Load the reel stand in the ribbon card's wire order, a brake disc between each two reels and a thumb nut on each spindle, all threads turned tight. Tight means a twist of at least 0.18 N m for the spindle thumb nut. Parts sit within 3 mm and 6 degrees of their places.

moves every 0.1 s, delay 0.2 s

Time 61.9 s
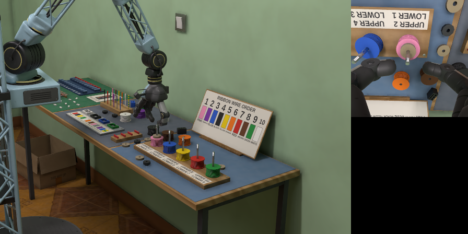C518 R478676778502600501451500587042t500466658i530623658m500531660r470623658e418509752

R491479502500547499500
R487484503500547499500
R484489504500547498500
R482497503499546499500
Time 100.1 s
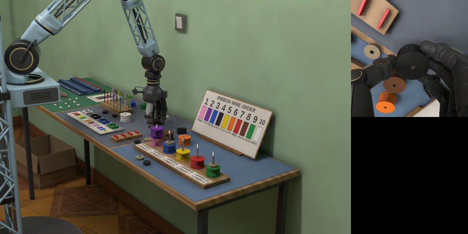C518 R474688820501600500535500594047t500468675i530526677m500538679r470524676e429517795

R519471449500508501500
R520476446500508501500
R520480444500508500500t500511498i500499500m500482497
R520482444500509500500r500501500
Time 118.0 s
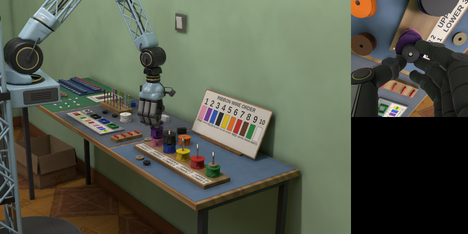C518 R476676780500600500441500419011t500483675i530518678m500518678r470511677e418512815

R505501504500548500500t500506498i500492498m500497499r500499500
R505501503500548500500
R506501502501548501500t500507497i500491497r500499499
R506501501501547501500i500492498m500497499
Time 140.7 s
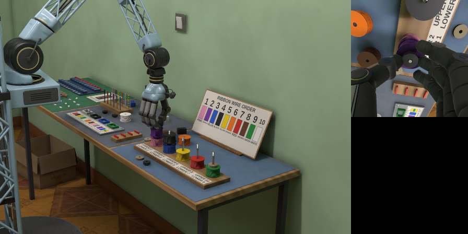C518 R479676778500600500429500429025t500476677i530519678m500525679r470519678e420516819

R501500500500520500500t500523489
R500500499500538500500t500523489i500492498m500479494r500492498
R500500498501548499500t500522490m500478493
R500500496500549499500t500522490m500478493
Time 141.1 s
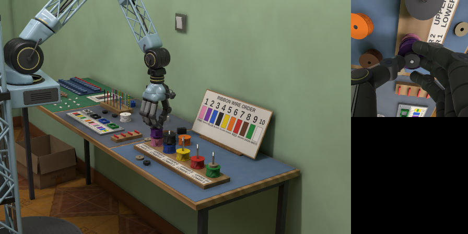C518 R479676779499600500422499437022t500481674i530512674m500527678r470511673e420517821

R500500495500550500500t500522490i500498500m500477493r500498500e502517526
R499501495500550500500e502519526
R498502497500539500500m500476492
R497502497500520501500t500520491i500499500m500475491r500498500
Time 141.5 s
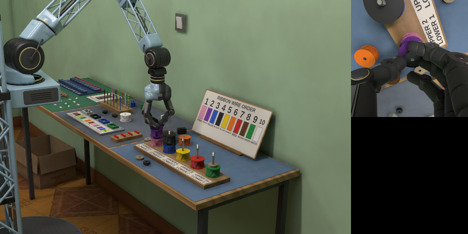C518 R480676779500600500400500500020t500483673i530507673m500526678r470506673e420523832

Rt500517493i500500501r500499500
Rt500515493m500479493r500499500
R496505498t500516493m500478493r500499500
R496505498500501501500t500508497m500489497
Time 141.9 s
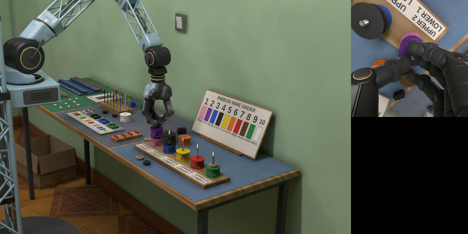C518 R481675778501600500406501535012t500490670i530505672m500525679r470505673e420526836

Rt500499500m500499500r500501500
Ri500501500m500500499
Rt500499500r500502500
Rt500499500i500502499m500501499r500502500
Rt500498501i500502500m500501500r500502500
Rt500494502i500506501m500505500r500506501
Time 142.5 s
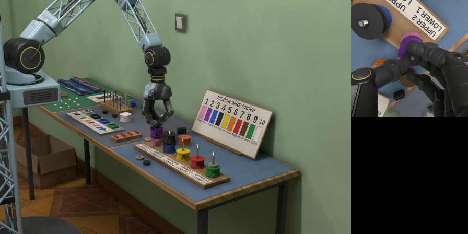C518 R480675778501600500406501535014t500489670i530505673m500527679r470505673e419526836

Rt500483505i500517504m500507500r500516504
R494502503t500474506i500522504m500509499r500521504
R491499514t500465507i500522504m500510500r500522504
R485498530500496501500t500462505i500519502m500511500r500519502
R479498545500489500500t500475501i500516501m500511500r500516501
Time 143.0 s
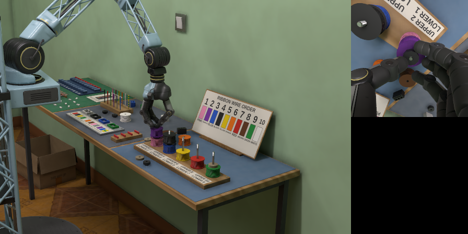C518 R479675779501600500406501535029t500481671i530519676m500534678r470519676e419526837

R475501554500480500500t500490500i500514501m500511500r500514501
R474505557500470500500t500501500m500507500
R474507558500461501500m500503500r500506500
R473507557500455500500t500504500m500499500e474487507
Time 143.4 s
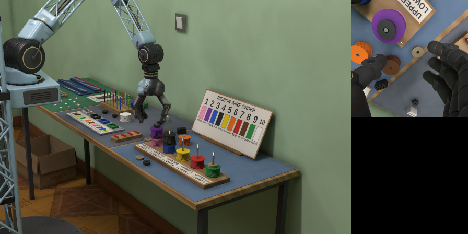C518 R471675795500600500402501520076t500447676i530540678m500546678r470540678e408521843

R474507558500452500500i500501500e477488504
R474508558500450500500m500497500e480489502
R474508557501449501500e483492501
R474508557501449501500e485494502
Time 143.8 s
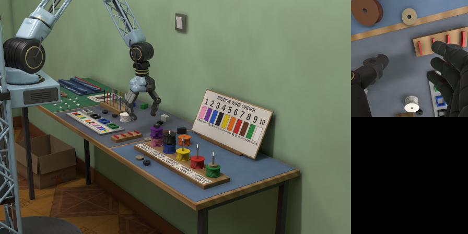C518 R460678820500600499409500459074t500451676i530545678m500549678r470546678e397515846

R474508557501450500500e487496504
R474509557500453500500e488498507
R474510556500459500500e489502511
R475511555501465500500e489506514
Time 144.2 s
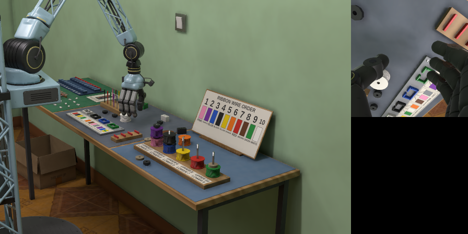C518 R449682844500600499461499408072t500451676i530545678m500547678r470546678e390513848

R478512548501475500500e491508515
R483513536501487500500e494510515
R490511522e498508511
R496506509e501504504
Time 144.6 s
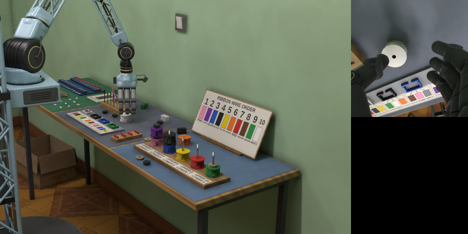C518 R439686866500600499512499401072t500451676i530545678m500546678r470546678e384515854

hold
hold
R500499499500500500500
R500500500
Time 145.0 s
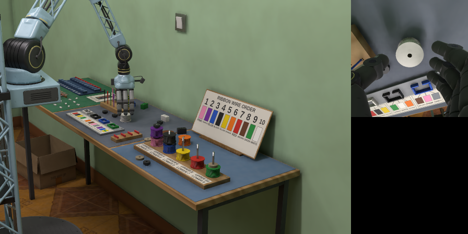C518 R436689872500600500516499401072t500451676i530545678m500546678r470546678e383518857

hold
R501507500t500504500i500496500m500496500r500497500
R502518500t500507500i500493500m500493500r500493500
R502524500t500510500i500490500m500490500r500490500
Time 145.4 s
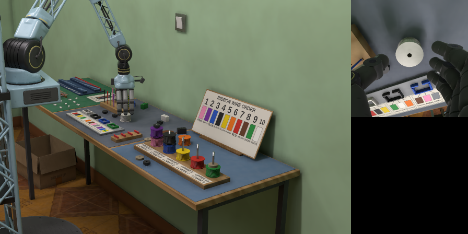C518 R436689872500600499516499401072t500451676i530545678m500546678r470546678e383518857

R501520500t500512500i500489500m500489500r500488500
R500511500t500512500i500494500m500489500r500489500
Rt500501500i500494500m500499500r500495500
R500501500t500501499i500499499m500498499r500500499
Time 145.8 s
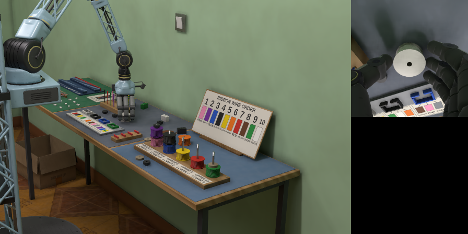C518 R437697872500600499516499401054t500460676i530536679m500538679r470537678e389523860

Rt500506498i500497499m500494498r500499499
Rt500513497i500495499m500491498r500496499
Rt500517496i500493499m500490498r500493499
Rm500489498
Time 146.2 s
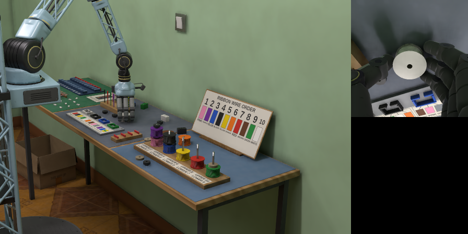C518 R436698872500600499516499401052t500461676i530532678m500537679r470532678e390524860

Ri500495498m500486497r500495499
R501493499t500513497i500495499m500482497
R502481496i500496499r500497500
R506468487t500513497
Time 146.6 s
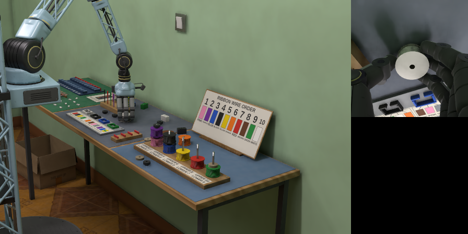C518 R436698872500600499516499401049t500467675i530526677m500539679r470526677e389524860

R513459474t500514497m500481496
R520459461
R525466451
R528476445t500513497m500483497
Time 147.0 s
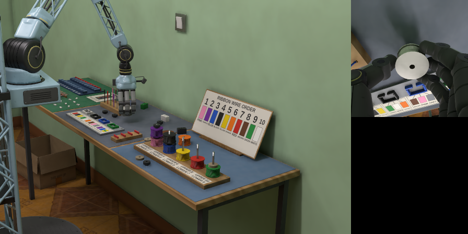C518 R439687867500600500516500401049t500467675i530524677m500539679r470524677e385515854

R530483443t500512497i500498500m500485497
R530487441t500511497i500499500r500500499
R530490441t500510497
R531491441t500509498i500499500r500501500
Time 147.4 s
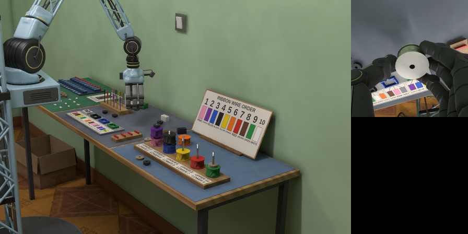C518 R451675845500600500516500401049t500467676i530524677m500539679r470524677e390507839

R531492441m500482497
R531492441t500510497m500482496
R530492441
R531492441m500484497
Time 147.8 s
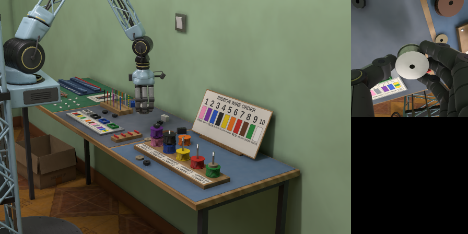C518 R464671820500600500516500401049t500467676i530525677m500539679r470524676e400505826

R530492441500501500500
R531491441m500483496
R530491441
R530491441
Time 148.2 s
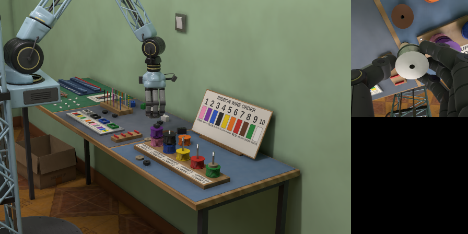C518 R477668796500600500516500401049t500467676i530525677m500539679r470524676e410506814

R530492441
R530492441
R530492441499501499500
R530491441
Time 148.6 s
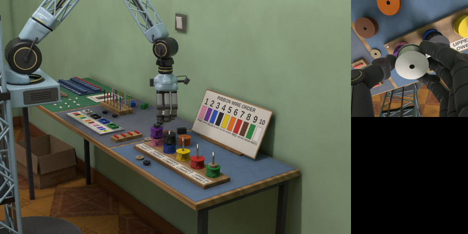C518 R489665771499600501515501401049t500467676i530524677m500539679r470524676e419509802

R530492441
R531492441
R531492442
R530492442
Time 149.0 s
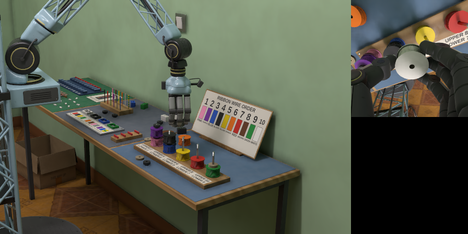C518 R502661746500600500514500401049t500467676i530524677m500539679r470524676e428515791

R530494441
R530497441e523528468
R530501442
R525508451
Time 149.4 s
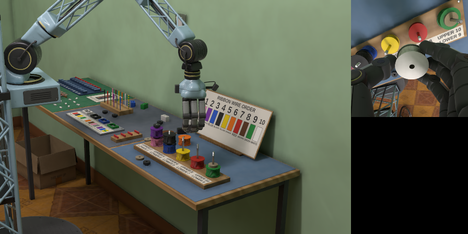C518 R515658721500600500515500401049t500467676i530524677m500539679r470524676e438524777

R517515465
R510515481
R504507493
hold
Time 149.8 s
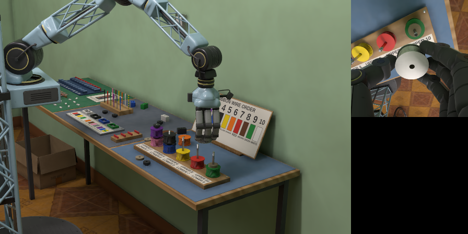C518 R526662701499600500514500401049t500467676i530524677m500539679r470524676e446537764

R499499501
R500500501
hold
R502501501
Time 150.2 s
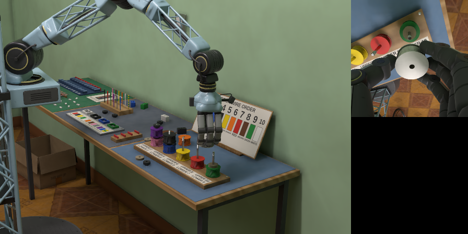C518 R527664699500600500514500401049t500467676i530524677m500539679r470524676e447538762

R513508505499501500500
R524516508497500501500
R520517507
R508513503499500500500
